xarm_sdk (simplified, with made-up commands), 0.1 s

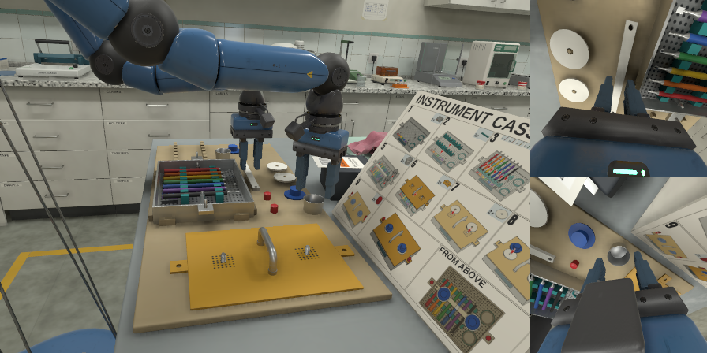R 662 -111 67, 0 0 -100, 71 -71 0, 54. L 566 89 46, 0 0 -100, -100 0 0, 24. Base. Camera 395 -731 355, 23 90 -38, 97 -23 6
right.set_servo_cartesian([662.3, -110.9, 67.0, 179.8, -0.1, 45.1])
right.set_gripper_position(485)
left.set_servo_cartesian([565.7, 88.7, 46.1, 179.9, 0.0, -90.0])
left.set_gripper_position(214)
base.move(0.0, 0.0, 0.0)

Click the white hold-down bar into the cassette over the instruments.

right.set_servo_cartesian([662.4, -110.9, 66.9, 179.8, -0.1, 45.1])
left.set_servo_cartesian([565.6, 88.8, 29.2, 180.1, 0.0, -90.0])
base.move(0.1, -0.1, 0.0)
